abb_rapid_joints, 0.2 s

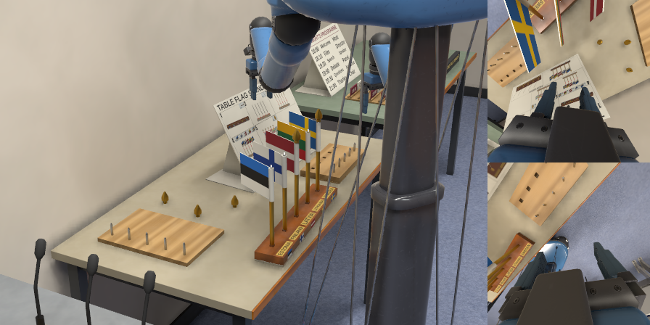R joints 20 21 95 0 -115 -20, 518 -373 1033, 0 0 -100, 0 -100 0, 94. L joints -20 47 62 0 -110 -168, 639 11 1101, -3 0 -100, 14 99 0, 46. Torso joints 817. Base. Camera -1397 1089 1865, 82 -41 -40, -45 -89 -1
T_ROB_R: MoveAbsJ [19.7,20.6,94.7,0.0,-115.2,-19.7], vmax, fine, tool0;
T_ROB_R: g_MoveTo 94.0;
T_ROB_L: MoveAbsJ [-20.0,46.6,61.9,0.3,-110.1,-167.9], vmax, fine, tool0;
T_ROB_L: g_MoveTo 46.4;
Set_torso [816.7];
Set_base [0.0,0.0,0.0];

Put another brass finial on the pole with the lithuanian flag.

T_ROB_R: MoveAbsJ [19.7,20.5,95.0,0.0,-115.3,-19.7], vmax, fine, tool0;
T_ROB_L: MoveAbsJ [-18.6,45.0,62.3,0.5,-110.2,-159.5], vmax, fine, tool0;
Set_base [0.2,0.0,0.0];
